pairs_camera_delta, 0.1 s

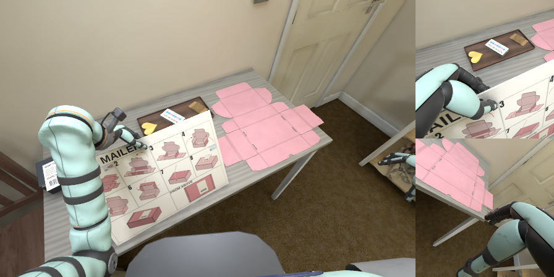R 484 106 497, 0 59 80, -8 -80 59, 81, tips 13 -10 103, 18 89 104, 3 90 105. L -183 19 542, 63 48 61, 44 42 -79, 0, tips 14 -32 104, 19 -42 105, 3 -42 104. Base. Head -5 52. Camera 1493, 0 -59 -81

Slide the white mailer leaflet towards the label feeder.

R: position x=-1 y=+0 z=-1 rotation rx=+0.1 ry=+0.1 rz=-0.1 | L: position x=-32 y=+14 z=-10 rotation rx=+0.0 ry=+0.2 rz=+0.0 thumb thumb_x=+2 thumb_y=-20 thumb_z=-9 index index_x=-3 index_y=+14 index_z=-7 middle middle_x=+1 middle_y=+5 middle_z=-3 | base forward=+0 left=+0 turn_left=+0.0
